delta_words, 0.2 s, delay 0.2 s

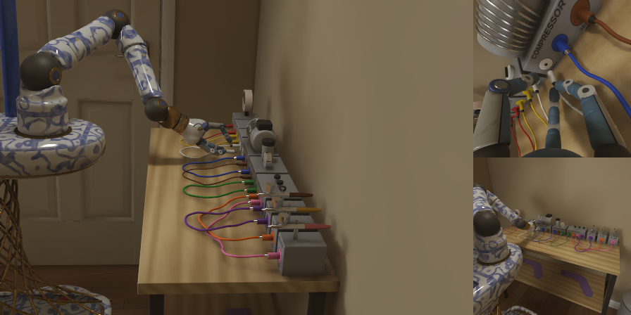R -8 612 1719, 83 51 21, -50 86 -11, 20, tips 0 -32 147, 7 10 146, -7 9 146. Base. Camera 660, 2 35 94, 100 -6 0

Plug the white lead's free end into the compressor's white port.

R right 14 up 3 close 4t500500500i495499498m505500498 B500500500
